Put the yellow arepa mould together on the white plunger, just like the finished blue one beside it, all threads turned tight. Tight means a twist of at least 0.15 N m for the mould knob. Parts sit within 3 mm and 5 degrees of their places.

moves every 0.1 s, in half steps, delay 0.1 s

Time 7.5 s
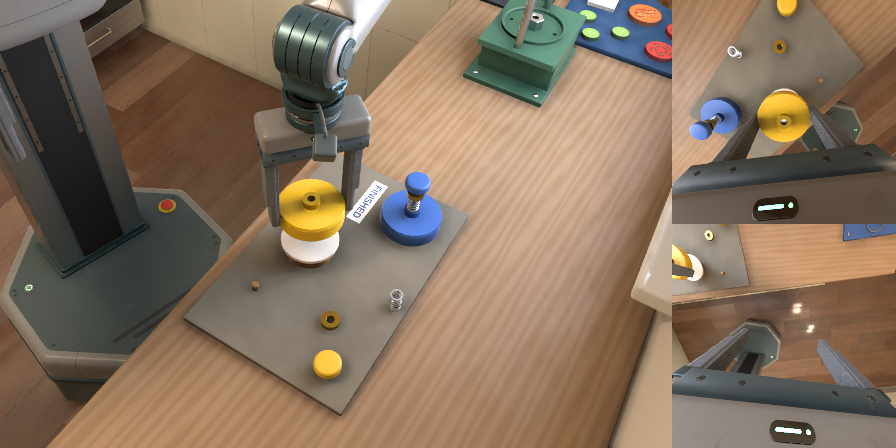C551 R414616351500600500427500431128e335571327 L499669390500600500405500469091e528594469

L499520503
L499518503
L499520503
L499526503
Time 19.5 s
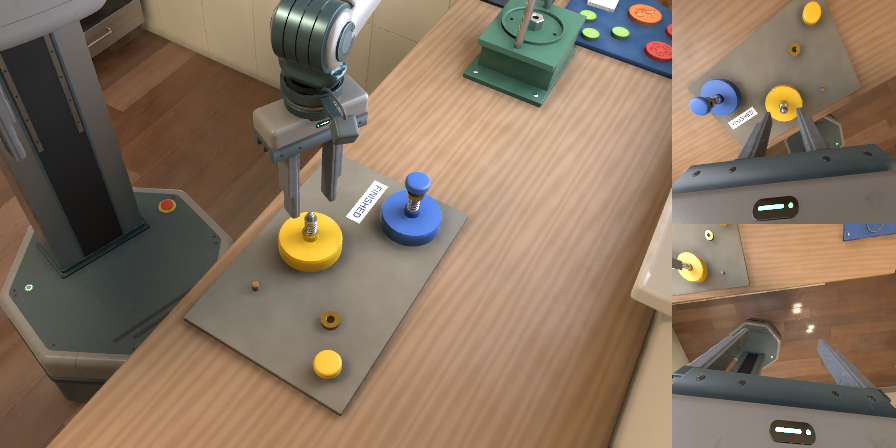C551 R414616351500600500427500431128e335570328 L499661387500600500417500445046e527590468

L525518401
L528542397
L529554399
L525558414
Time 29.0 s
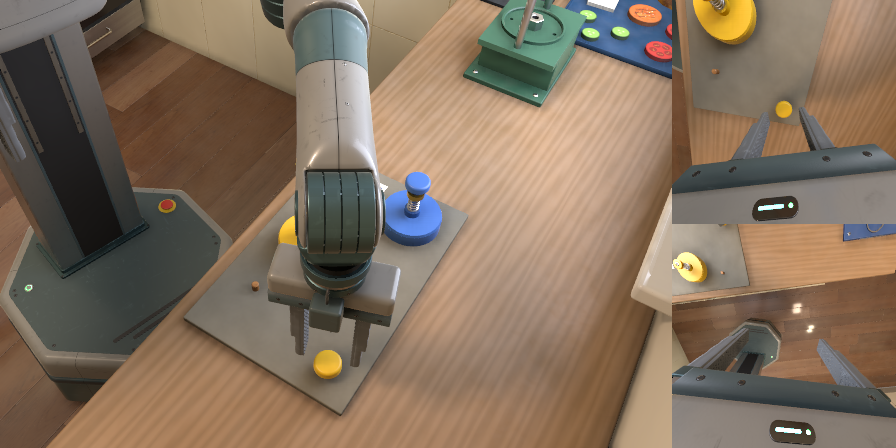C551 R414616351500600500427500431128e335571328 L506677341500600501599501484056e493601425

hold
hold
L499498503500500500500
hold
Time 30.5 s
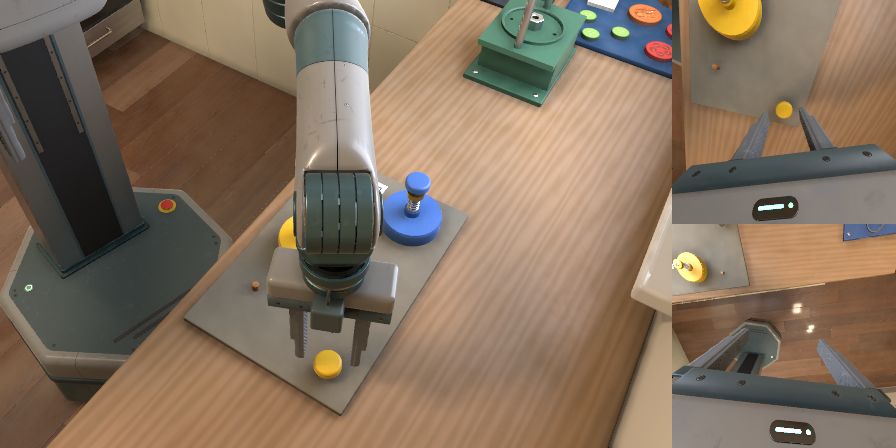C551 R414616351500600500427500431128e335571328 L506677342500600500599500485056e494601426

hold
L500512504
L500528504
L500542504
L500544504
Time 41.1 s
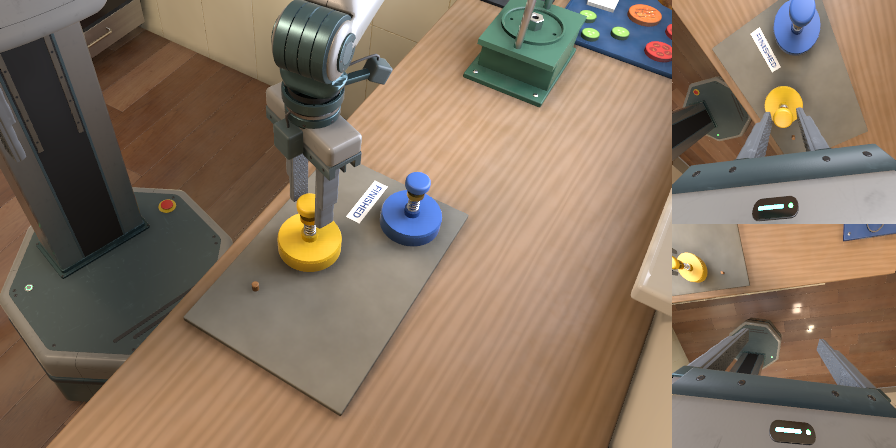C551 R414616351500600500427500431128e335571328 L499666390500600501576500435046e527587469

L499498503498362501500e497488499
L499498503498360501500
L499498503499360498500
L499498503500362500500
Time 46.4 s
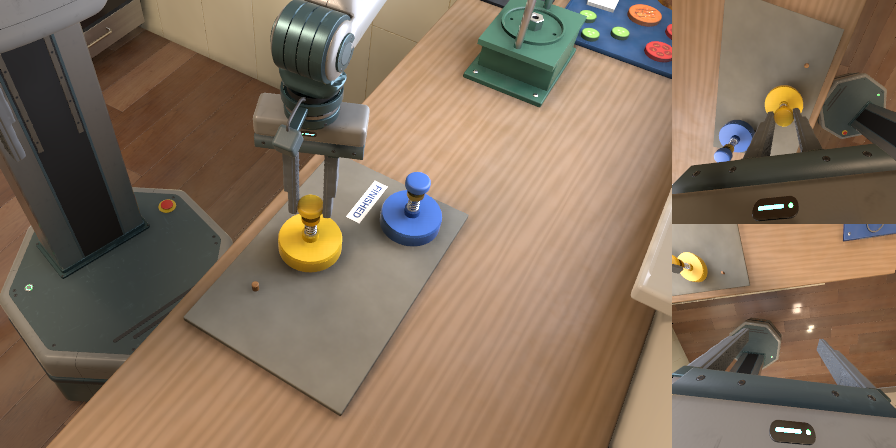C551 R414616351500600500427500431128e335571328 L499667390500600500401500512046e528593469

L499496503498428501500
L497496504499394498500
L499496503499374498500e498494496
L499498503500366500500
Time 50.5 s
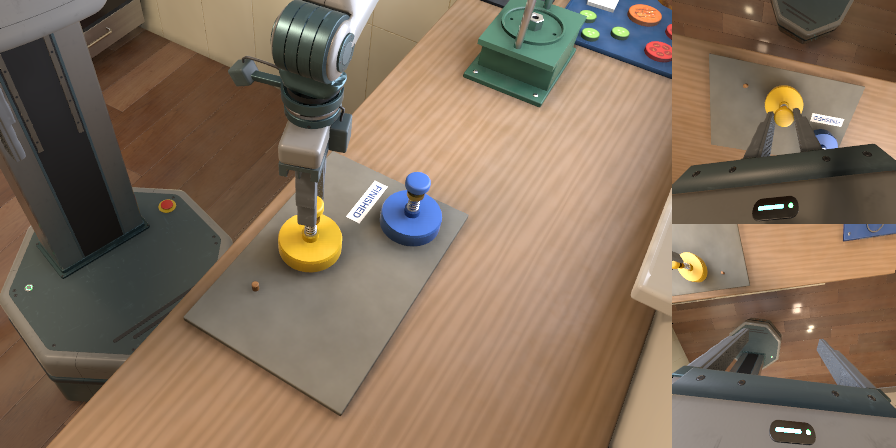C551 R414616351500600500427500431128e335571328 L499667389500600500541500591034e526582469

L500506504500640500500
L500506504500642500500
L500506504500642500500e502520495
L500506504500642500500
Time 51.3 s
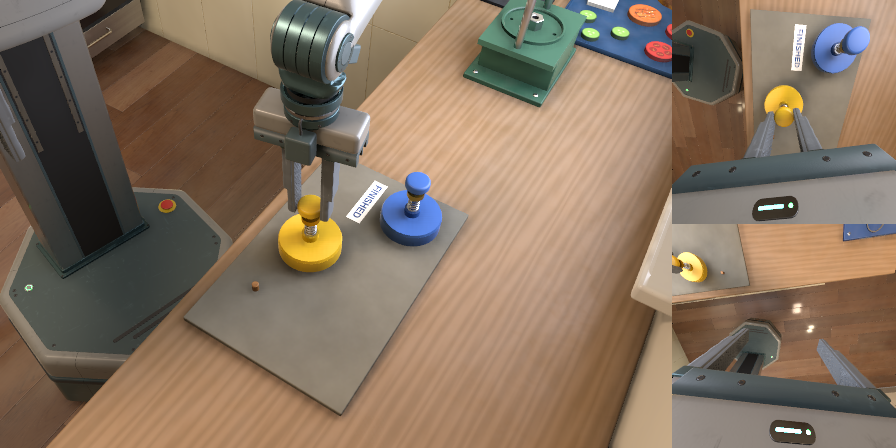C551 R414616351500600500427500431128e335570328 L499667389500600500585500448034e527587469

L500506504500640500500
L502506504500640500500
L502506504500642500500
L502506504500642500500e500514496
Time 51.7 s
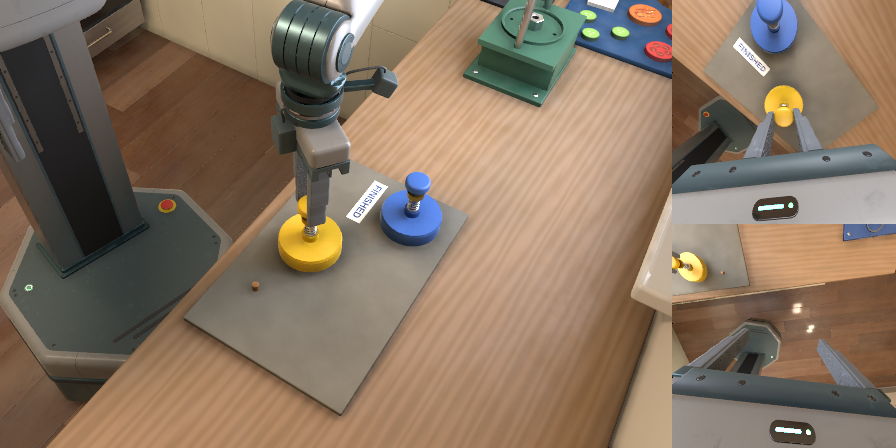C551 R413616351500600500427500431128e335571328 L499667389500600500517500401034e527590469

L502506504500642500500
L502506504500640500500
L501506502500640500500
L501506502500642500500e499514494
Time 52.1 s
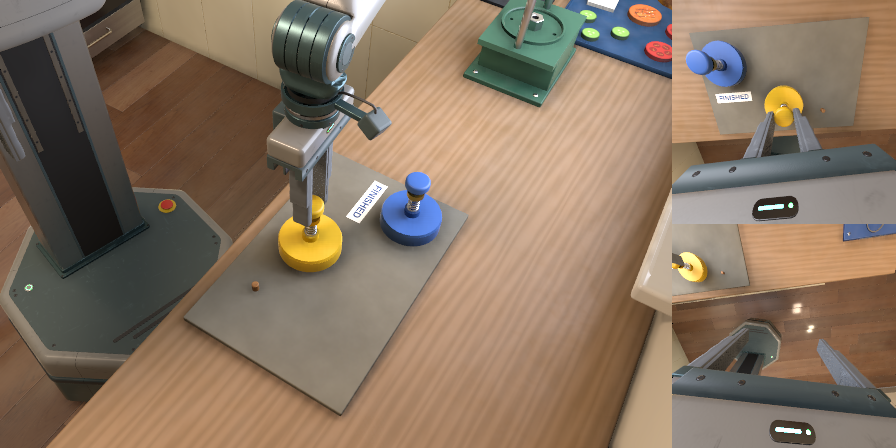C551 R413616351500600500427500431128e335570328 L499667389500600500437500423034e528591469

L499506503500642500500
L499506503500640500500
L499506503500608500500
L499506503500562500500
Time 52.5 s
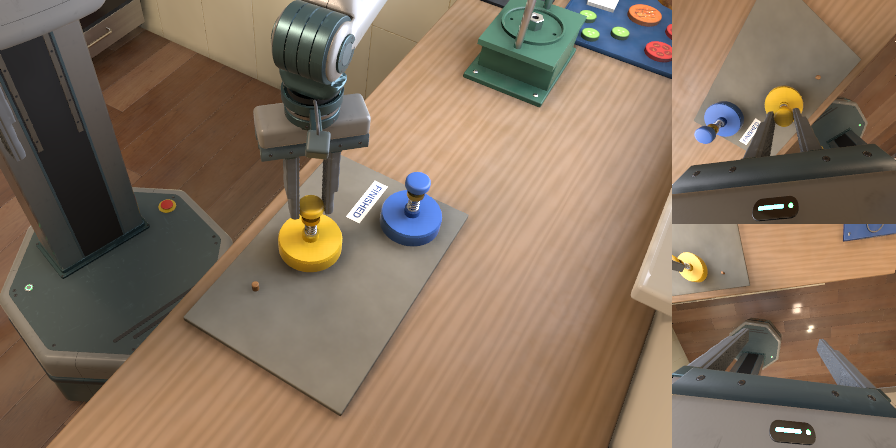C551 R414616351500600500427500431128e335570327 L499667389500600500400500496034e528593469

hold
hold
hold
L499502503500500500512
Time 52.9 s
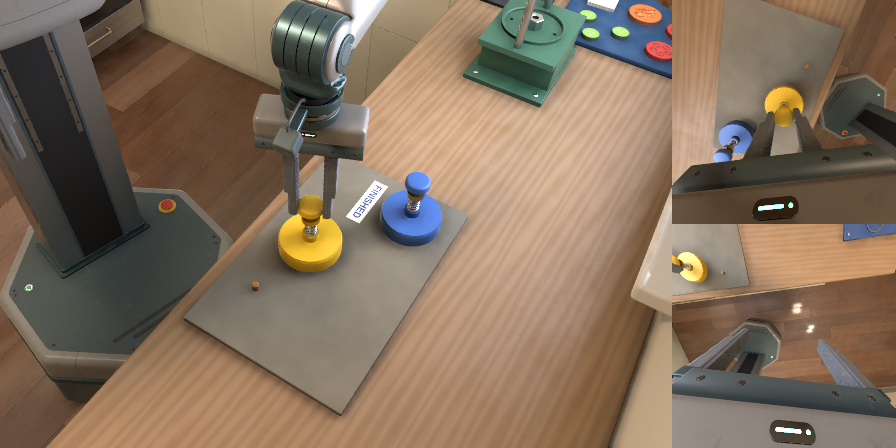C551 R414616351500600500427500431128e335570327 L499667389500600500401500513034e528593469

L499500503500494500500
L501498502500464500500
L499494503500428500500e498488501
L499496503500394500500
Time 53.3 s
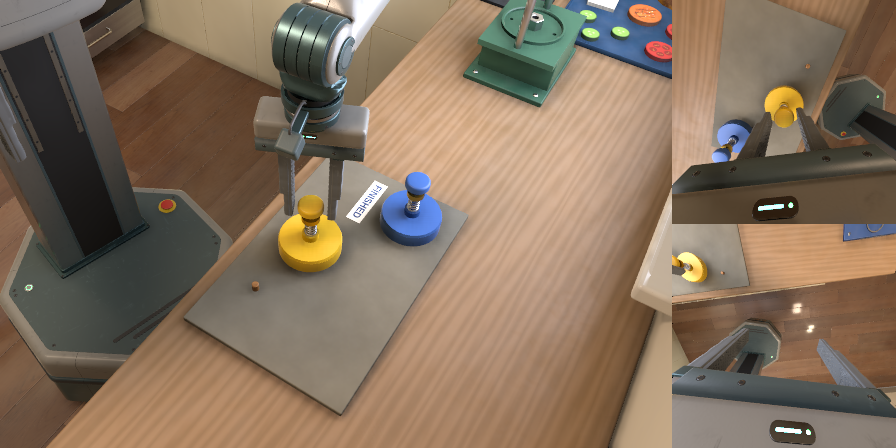C551 R414616351500600500427500431128e335570328 L499667389500600501400500501046e528592469

L499496503499374498500
L499498503500364500500
L499498503500362500500
L499500503500362500500
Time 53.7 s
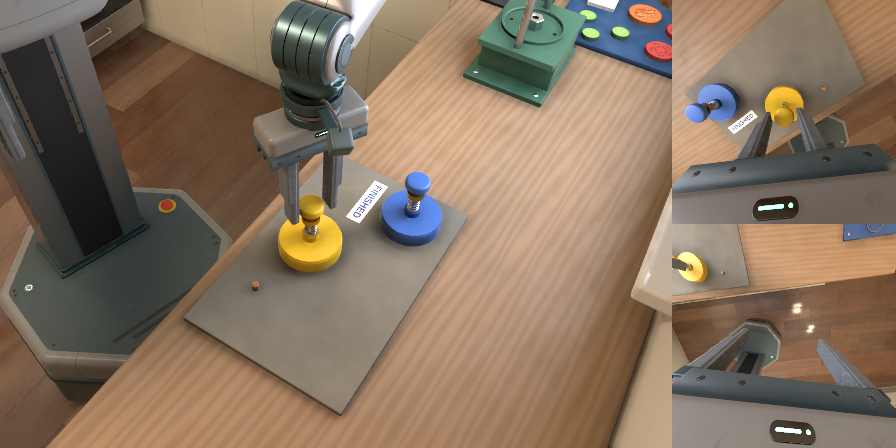C551 R414616351500600500427500431128e335571328 L499667390500600500426500432046e527591469

L501498502500362500500e497492495
L499498503500362500500
L499498503500360500500
L499500503499360498500e497488499
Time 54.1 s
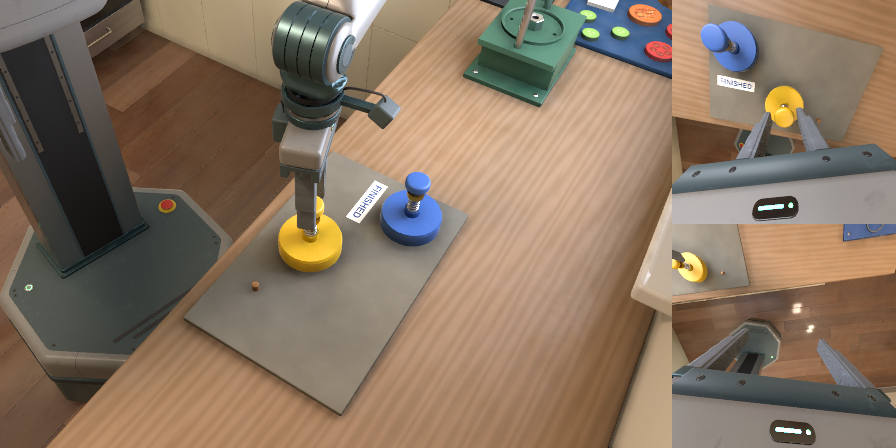C551 R414616351500600500427500431128e335570328 L499667390500600501502501400046e527589469

L501498502499360498500
L499498503499362498500
L498498501498362501500
L499498503498362501500
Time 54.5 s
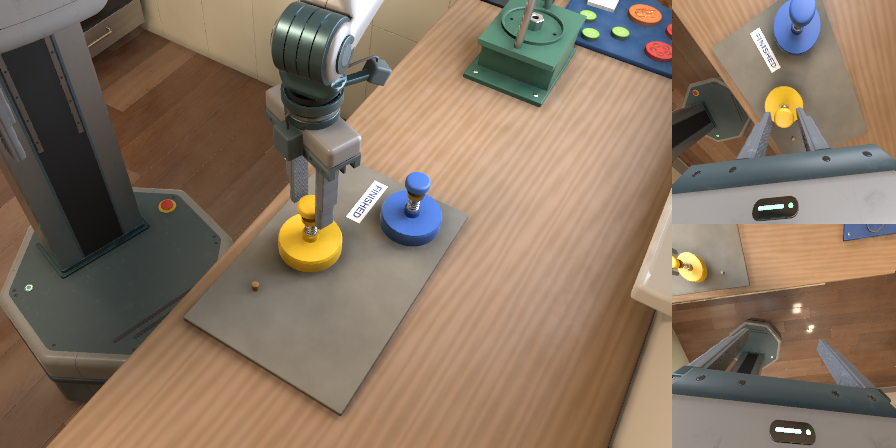C551 R414616351500600500427500431128e335571328 L499667390500600500576500435046e527587469

L499498503500362500500e497486499
L499498503500362500500
L499498503500362500500
L499498503500360500500
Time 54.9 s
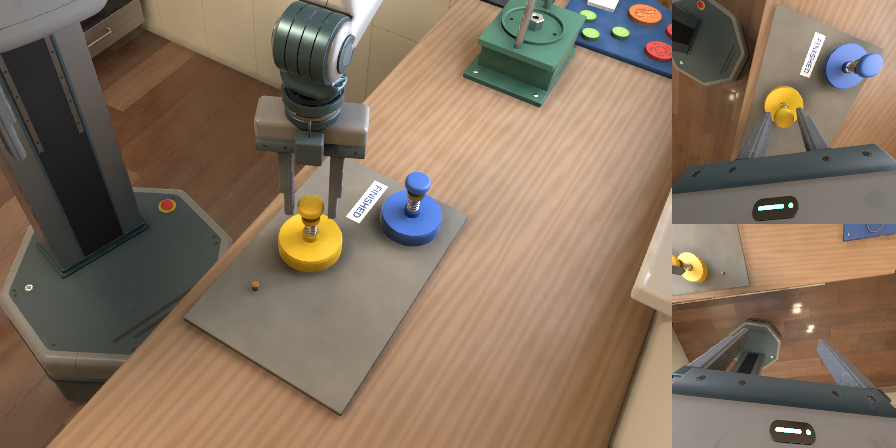C551 R414616351500600500427500431128e335571328 L499667389500600500599500514046e526584469

L499498503500360500500
L499498503500360500500e495484494
L501498502500362500500
L501498502499362498500
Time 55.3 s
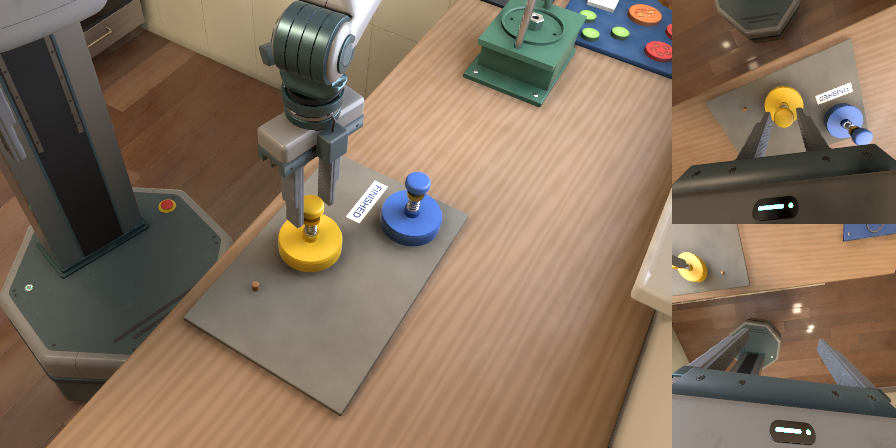C551 R414616351500600500427500431128e335570328 L499667389500600500555500584046e526582469

L499498503500362500500
L499498503500362500500e492482493
L499498503500370500500
L499498503500386500500
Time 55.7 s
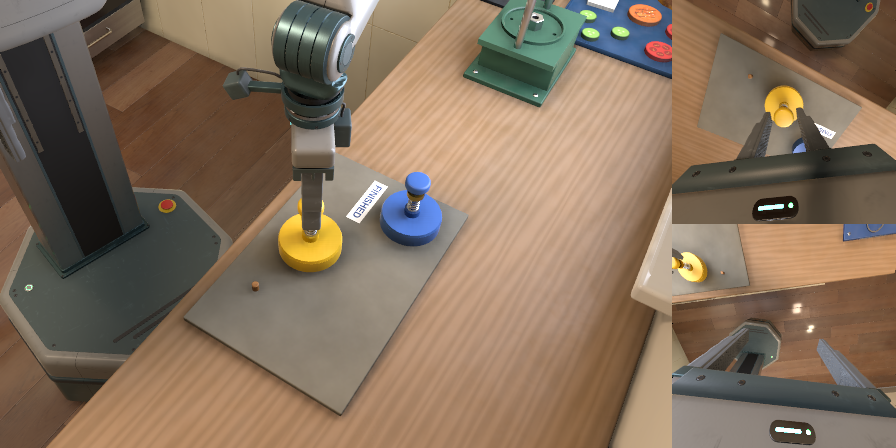C551 R414616351500600500427500431128e335571328 L499667389500600500474500597046e525578468

L499498503500422500500
L499498503500460500479
hold
hold
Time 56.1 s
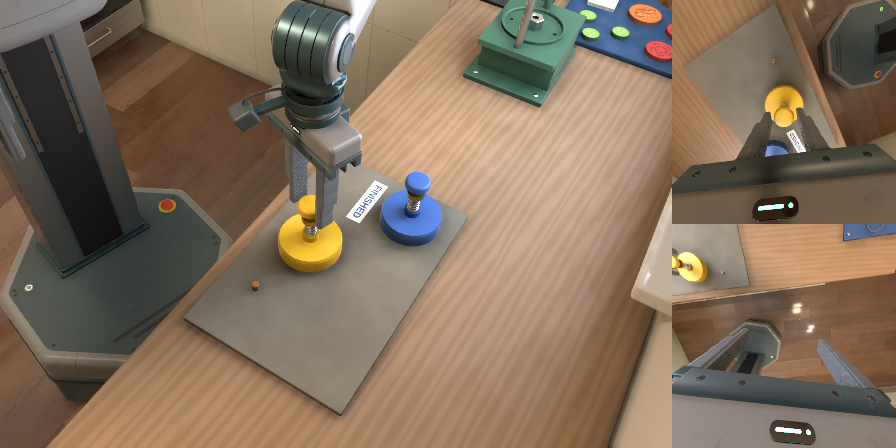C551 R414616351500600500427500431128e335571328 L499667389500600500435500576035e524577468

hold
L499500503500502500500
L499502503500518500500
L499504503500540500500
L499504503500576500500
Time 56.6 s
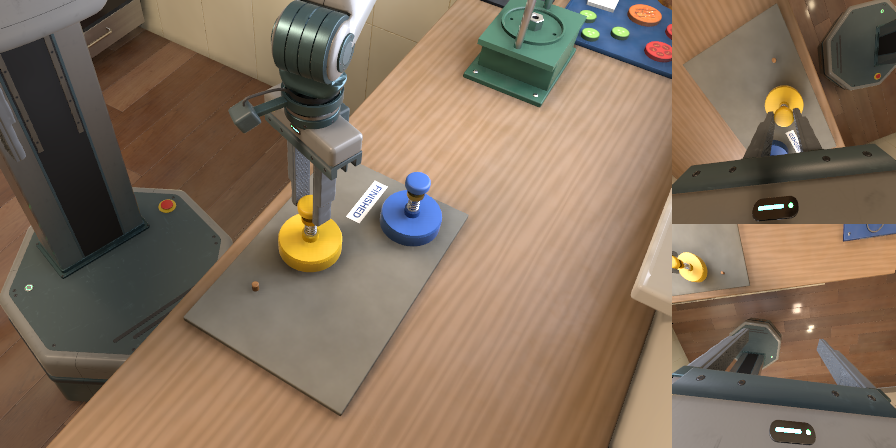C551 R414616351500600500427500431128e335571328 L499667389500600500439500579034e524577468

L499506503500608500500
L499506503500630500500e504520500
L499506503500640500500
L499506503500642500500
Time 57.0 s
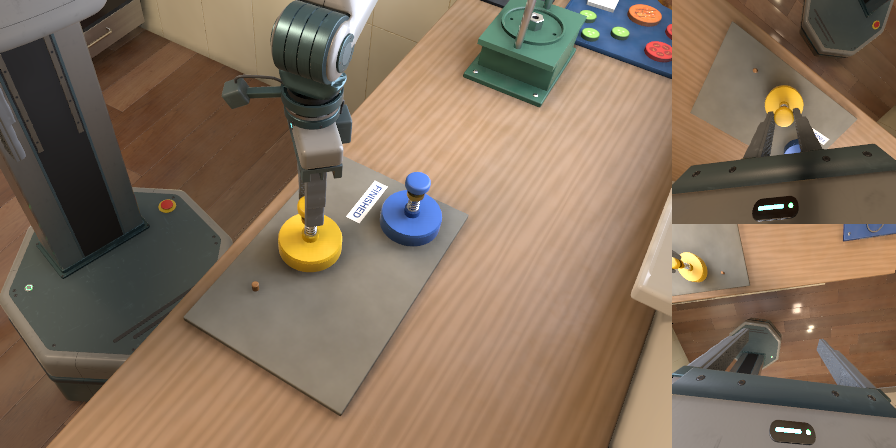C551 R414616351500600500427500431128e335571328 L499667389500600500499500600034e525580468

L499506503500642500500
L500506504500640500500
L500506504500640500500
L500506504500642500500e503520496
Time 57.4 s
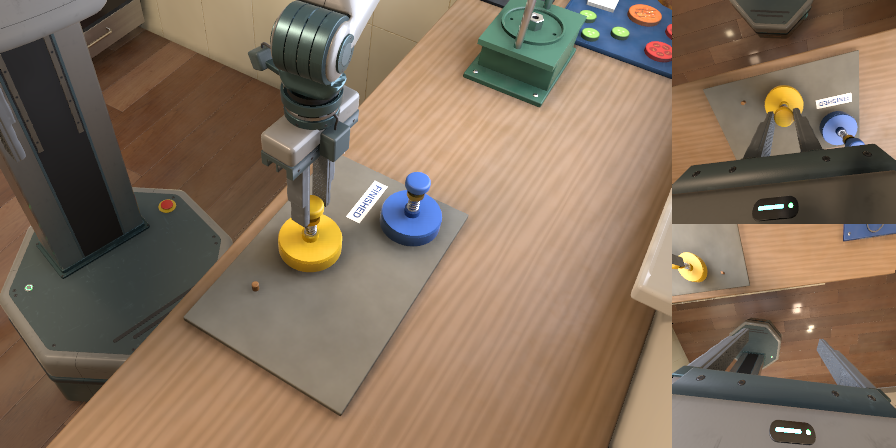C551 R414616351500600500427500431128e335571328 L499667389500600500575500567034e526584469

L500506504500642500500
L500506504500642500500
L500506504500640500500
L500506504502640499500e501516497
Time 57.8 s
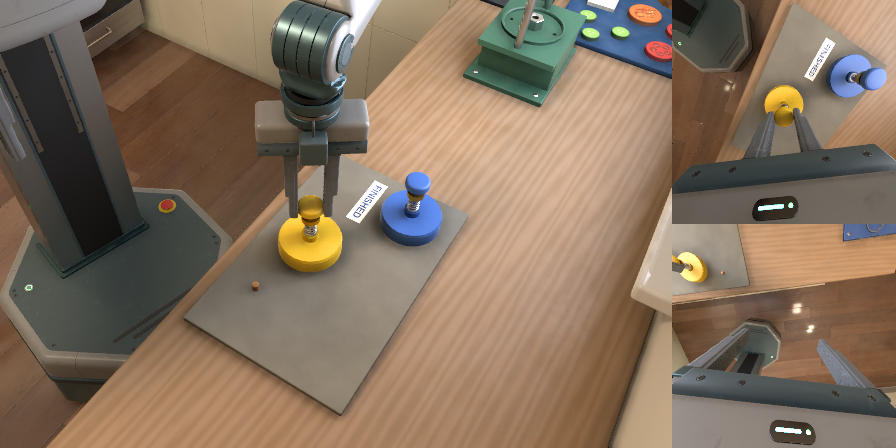C551 R414616351500600500427500431128e335571328 L499667389500600499599500487034e527586469

L500506504502642499500
L500506504500642500500
L502506504500642500500
L502506504500640500500e501514497
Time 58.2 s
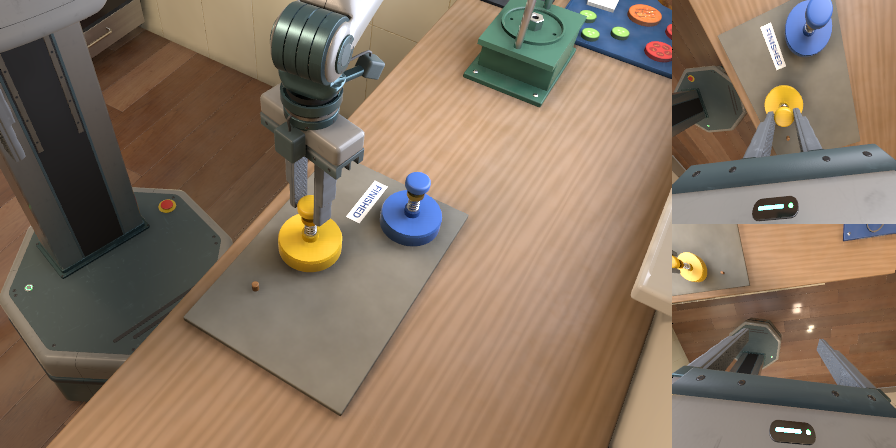C551 R413616351500600500427500431128e335571328 L499667389500600500556500417034e527588469

L502506504500642500500
L502506504500642500500
L502506504500642500500
L502506504500640500500
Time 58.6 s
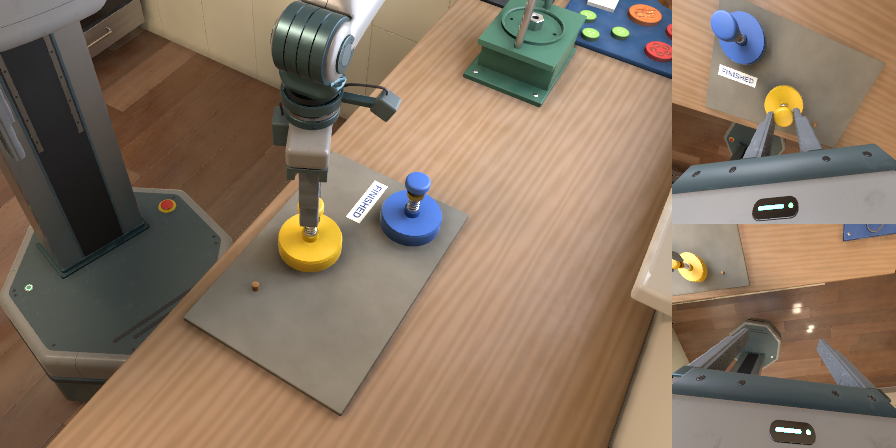C551 R413616351500600500427500431128e335571328 L499667389500600500474500403034e527590469

L501506502500640500500e500514496
L501506502500640500500
L501506502500642500500
L501506502500640500500
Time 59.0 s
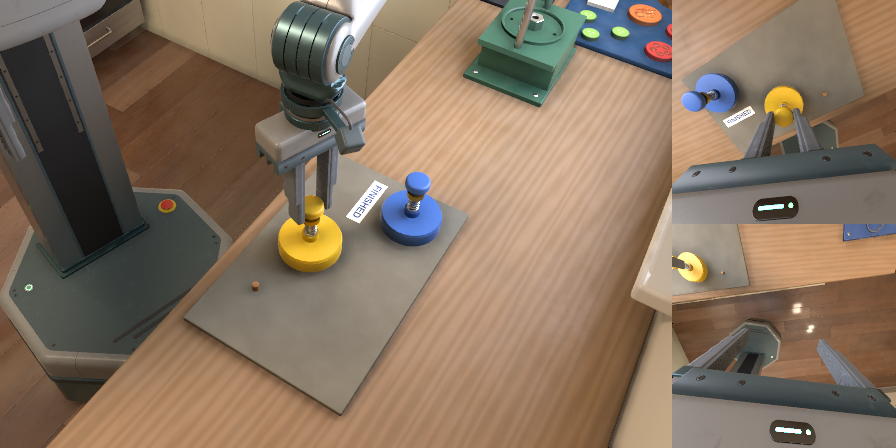C551 R414616351500600500427500431128e335570327 L499667390500600500410500456034e528592469

L501506502500608500500
L501506502500562500500
hold
hold
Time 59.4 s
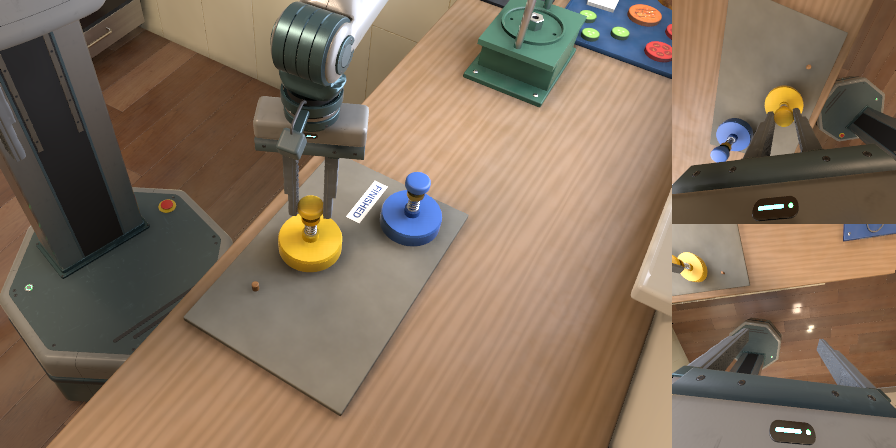C551 R414616351500600500427500431128e335570327 L499667390500600500401500512034e528593469

hold
L499502503500500500512
L499500503500494500500e498498496
L499500503498466501500e498496496
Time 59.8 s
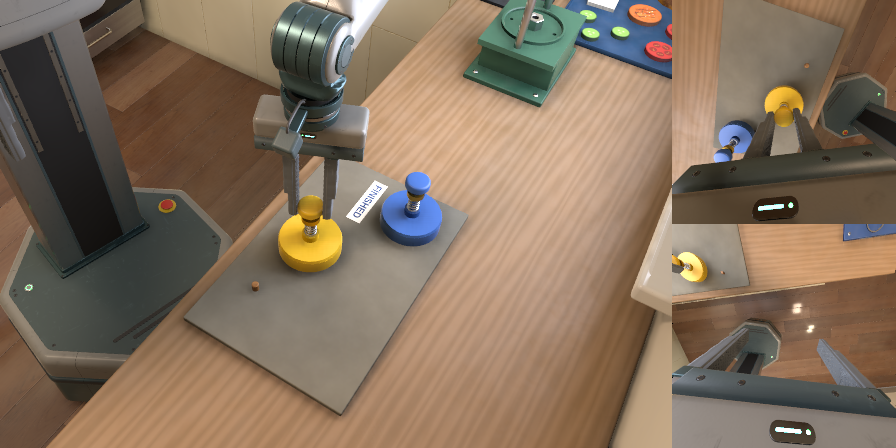C551 R414616351500600500427500431128e335570328 L499667390500600501401500513046e528593469

L501496502498430501500
L499496503500396500500
L500496504500376500500
L499498503500366500500e496492493
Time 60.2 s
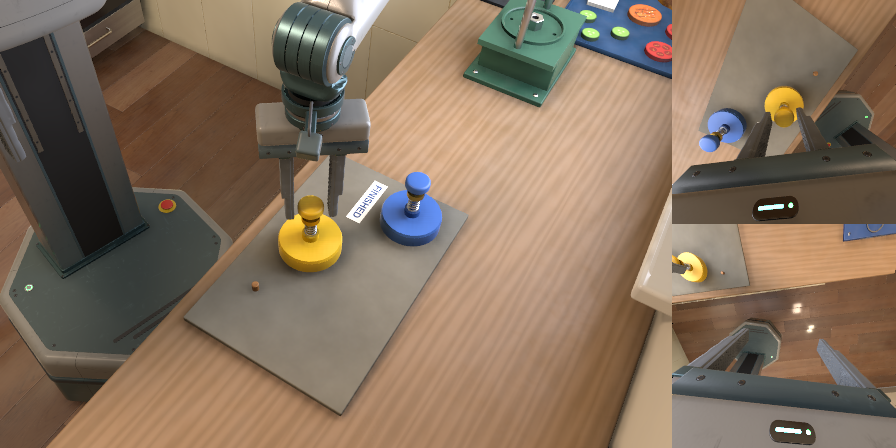C551 R414616351500600500427500431128e335570328 L499667389500600500405500469046e528592469

L501498502500362500500
L499498503500360500500
L499498503500360500500e496488497
L499498503500360500500
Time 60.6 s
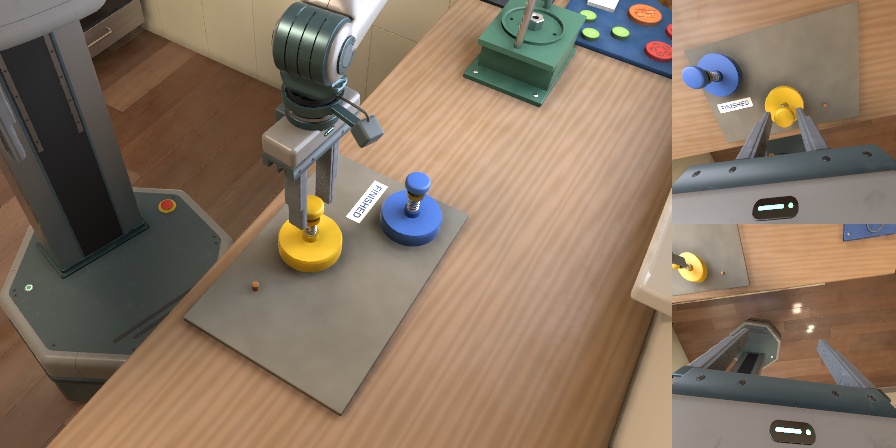C551 R414616351500600500427500431128e335570328 L499667390500600500460500409046e527590469

L499498503500360500500
L499498503500360500500
L499498503500362500500
L499498503500362500500
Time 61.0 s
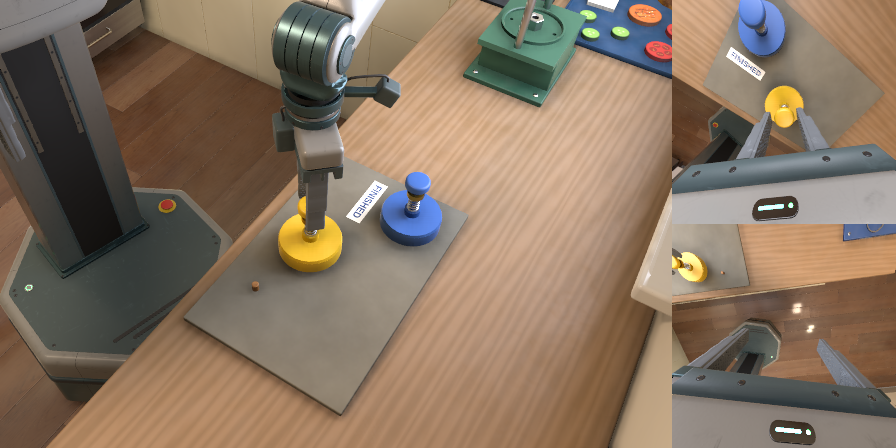C551 R414616351500600500427500431128e335571328 L499667390500600500542500409046e527588469

L498498501499360498500e496486497
L498498501499360498500
L499498503500360500500
L499498503500362500500
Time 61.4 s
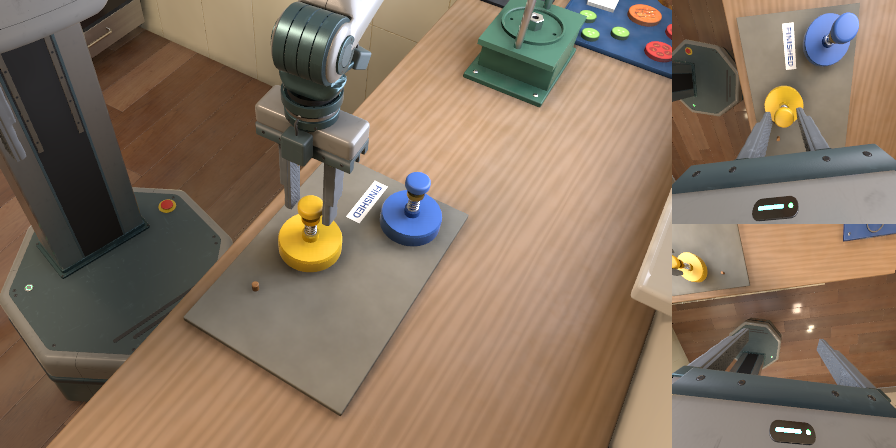C551 R414616351500600500427500431128e335571328 L499667390500600500596500472046e526586469

L501498502500362500500e496486497
L501500502500362500500
L499498503500360500500
L499498503499360498500
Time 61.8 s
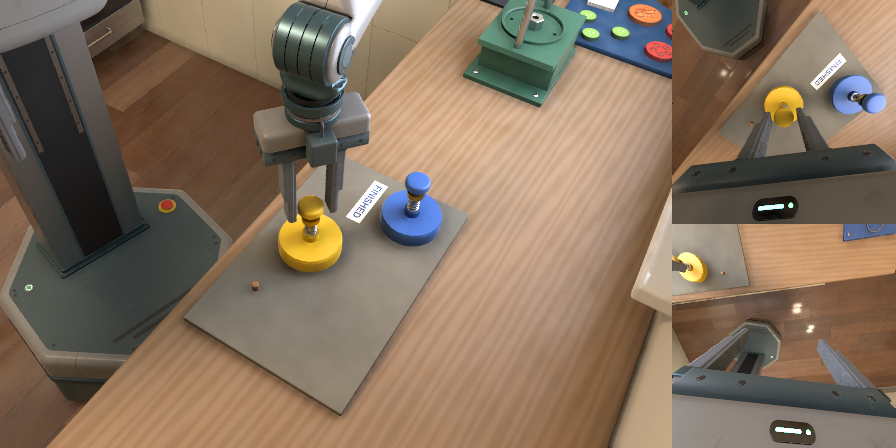C551 R414616351500600500427500431128e335571328 L499667389500600500585500553046e526583469

L499498503499360498500
L499498503500360500500e494484492
L499498503500362500500
L501498502500374500500
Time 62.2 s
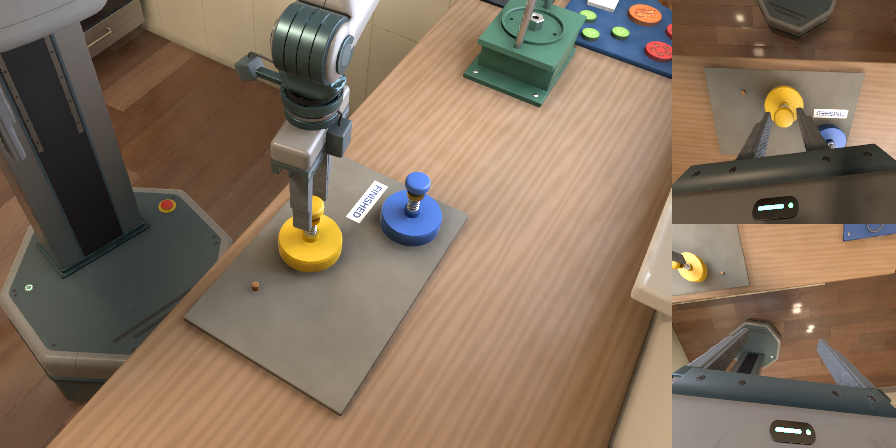C551 R414616351500600500427500431128e335570328 L499667389500600500515500599046e525580468

L499498503500392500500
L499498503500428500500
L499498503500464500479
hold
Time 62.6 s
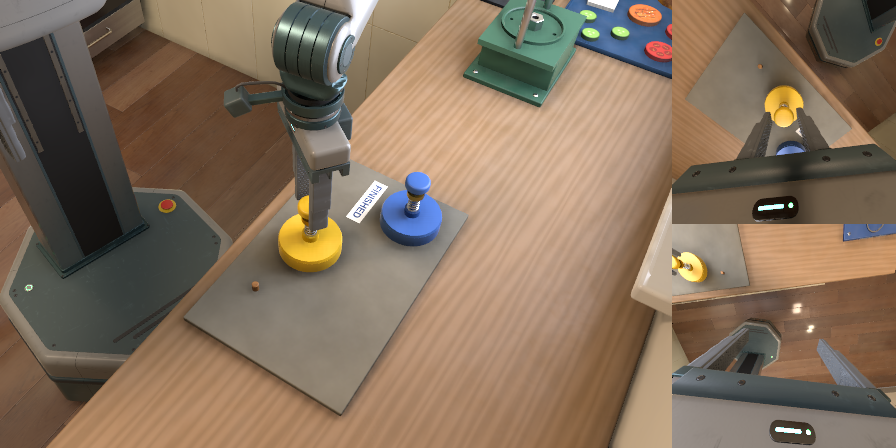C551 R414616351500600500427500431128e335570328 L499667389500600500457500590046e525578468

hold
hold
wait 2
L499502503500518500500
L499504503500540500500
